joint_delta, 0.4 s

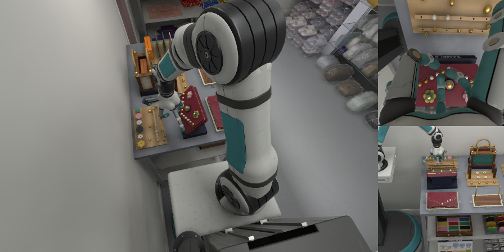R joints -22 21 119 0 40 73, 483 167 142, 0 -1 -100, 63 -78 1, 19, tips 0 -18 133, 112 -37 129, 10 14 133, -11 14 133, -113 -37 129. Torso joints 755. Base. Head -12 60. Camera 7 174 824, 49 -10 -87, -21 -98 0

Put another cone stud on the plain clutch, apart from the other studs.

R430594494505410564499t500500500i500500500m499499500r501499500l500500500 B500500500
